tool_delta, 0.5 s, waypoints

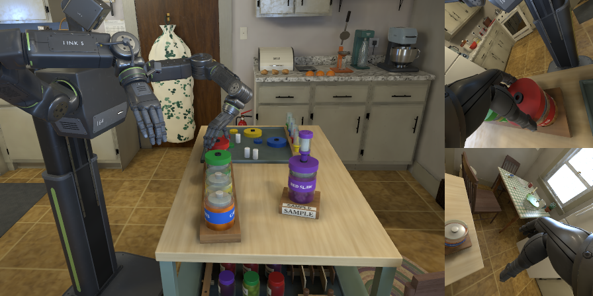R -168 262 715, 0 100 0, 56 0 -83, 81, tips 13 -10 103, 18 89 104, 3 90 105, -11 90 102, -24 88 86. L -30 457 1122, 0 100 0, 84 0 54, 81, tips 12 7 104, 18 -90 104, 4 -88 105, -11 -83 102, -24 -81 89. Base. Camera 1447, -1 39 92, 100 2 0

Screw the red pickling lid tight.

R501499500500500500500 L500501500500500501492t500501500i500499499m500499500r500498500l500500501 B500500500
